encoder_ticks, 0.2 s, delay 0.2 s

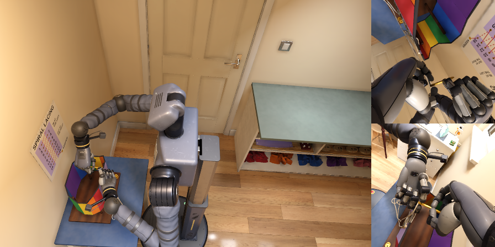R joints 62 21 -61 102 84 -83 -16, 428 24 390, -15 -8 -99, -1 100 -8, 0, tips 18 37 106, 19 51 108, 7 44 64, -10 42 57, -22 41 52. L joints -10 23 -17 128 74 -48 133, 399 13 397, 38 -81 44, -12 43 90, 6, tips 18 -32 107, 18 -62 108, 6 -44 74, -10 -40 66, -22 -39 60. Torso joints 922. Base. Camera 46 649 1600, -4 -61 -79, -100 -3 7
2751,2292,1358,3207,3007,1101,1869,0,18,37,106,19,51,108,7,44,64,-10,42,57,-22,41,52,1932,2312,1851,3509,2887,1497,3562,6,18,-32,107,18,-62,108,6,-44,74,-10,-40,66,-22,-39,60,922,0,0,2048

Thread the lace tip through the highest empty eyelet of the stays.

2751,2292,1358,3207,3007,1101,1869,0,18,40,105,19,46,105,7,44,65,-11,42,58,-22,41,52,1932,2312,1852,3509,2889,1497,3561,0,18,-36,107,19,-55,108,6,-43,74,-10,-40,66,-21,-39,60,922,0,0,2048
